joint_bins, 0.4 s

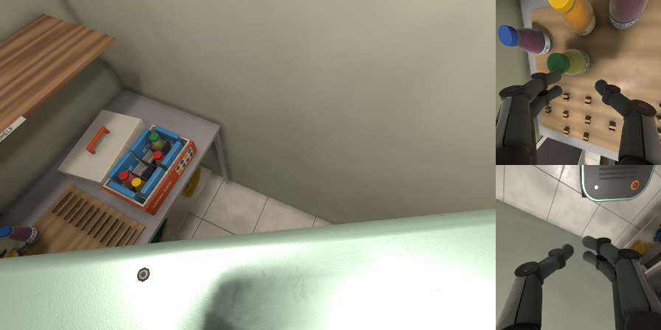R joints -43 0 109 0 -58 -90, 183 -237 837, 15 0 -99, -1 100 0, 12, tips 0 -15 146, 12 14 147, -12 14 147. L joints -27 62 66 48 -58 134, 203 744 927, -18 36 -92, 78 -52 -36, 45, tips 0 32 146, 12 -31 147, -12 -30 146. Torso joints 928. Base. Camera 112 -4 1668, 44 -4 -90, -10 -100 0

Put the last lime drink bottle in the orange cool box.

128 128 128 128 128 128 24 128 128 128 128 128 128 128 128 128 106 137 92 218 187 69 91 128 128 128 128 128 128 128 128 128 128 128 128 128
